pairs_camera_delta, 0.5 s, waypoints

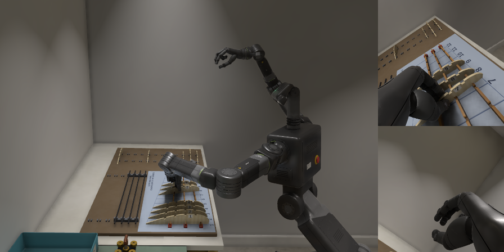R 160 -329 1769, -72 69 10, -67 -66 -34, 14, tips 15 32 125, 23 62 125, 7 61 125, -10 40 66, -22 40 59. L -47 298 1593, 13 93 35, -1 35 -94, 0, tips 18 -40 123, 19 -53 125, 3 -51 124, -10 -43 56, -22 -41 51. Base. Camera 820, 4 -95 -31

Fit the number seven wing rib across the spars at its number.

R: position x=-2 y=+0 z=+1 rotation rx=-0.1 ry=+0.0 rz=+0.0 grip=+1 thumb thumb_x=+0 thumb_y=+0 thumb_z=-1 index index_x=+0 index_y=+0 index_z=+0 middle middle_x=+0 middle_y=+1 middle_z=+0 ring ring_x=+0 ring_y=+0 ring_z=-1 little little_x=+0 little_y=+0 little_z=+0 | L: position x=+1 y=+4 z=+1 rotation rx=-0.4 ry=-0.1 rz=-0.4 grip=+6 thumb thumb_x=-1 thumb_y=+6 thumb_z=+1 index index_x=-2 index_y=-6 index_z=+0 middle middle_x=+0 middle_y=-6 middle_z=+1 ring ring_x=+0 ring_y=+1 ring_z=+1 little little_x=+0 little_y=+0 little_z=+1 | base forward=+0 left=+0 turn_left=+0.0
